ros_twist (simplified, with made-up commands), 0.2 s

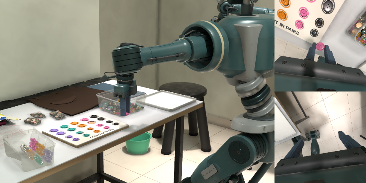R 352 -298 221, 0 0 -100, -5 -100 0, 110. L 308 354 60, 0 -1 -100, 42 -91 1, 26. Base. Camera -876 1333 602, 72 -63 -29, -66 -75 1

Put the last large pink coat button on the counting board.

right_twist: {linear: {x: 0.000, y: 0.000, z: 0.000}, angular: {x: 0.00, y: 0.00, z: 0.00}}
right_gripper: {position: 0.110}
left_twist: {linear: {x: 0.140, y: 0.182, z: -0.006}, angular: {x: -0.01, y: 0.00, z: -0.47}}
left_gripper: {position: 0.022}
cmd_vel: {linear: {x: 0.000, y: 0.000}, angular: {z: 0.00}}
